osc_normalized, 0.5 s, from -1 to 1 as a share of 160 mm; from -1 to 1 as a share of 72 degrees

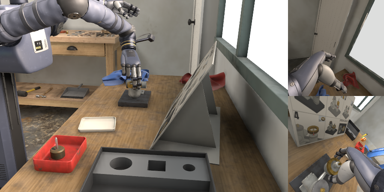R 554 -83 89, 0 0 -100, 33 -95 0, 64, tips 14 7 124, 24 85 125, 6 86 126, -11 42 57, -22 42 52. L 489 242 346, 86 -15 -50, -30 -93 -23, 96, tips 15 12 123, 21 -106 124, 4 -106 125, -13 -107 122, -28 -104 102. Base. Camera 719 -1099 396, -12 94 -33, 99 13 1

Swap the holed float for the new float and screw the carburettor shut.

[0.000, 0.004, -0.004, 0.002, 0.005, 0.817, -0.36, 0.006, 0.000, 0.000, 0.000, 0.000, 0.000, 0.000, 0.000, 0.000, 0.007, -0.021, 0.036, -0.002, -0.008, 0.027, 0.000, 0.000, 0.000, 0.000, 0.000, 0.000, -1.00, 0.000, 0.000, 0.000, 0.000, 0.000, 0.000, 0.000, 0.000, 0.000, 0.000, 0.000, 0.000, 0.000, 0.000, 0.000, 0.000, 0.000, 0.000]
